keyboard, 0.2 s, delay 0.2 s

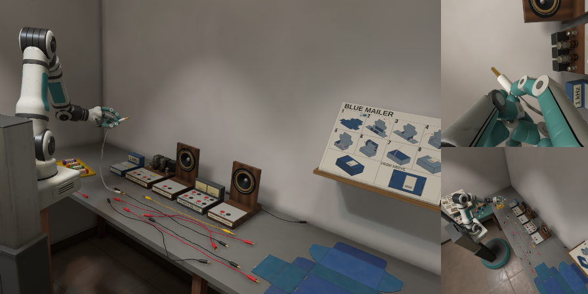R -480 426 1626, 79 24 56, -59 54 60, 18, tips 0 21 113, 8 -5 143, -15 -16 86, -6 5 142, -16 -5 147. Base. Camera 787, 3 30 95, 100 -9 0

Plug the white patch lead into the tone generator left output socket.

> a16 f26 w18 i4 e2 j5 z2
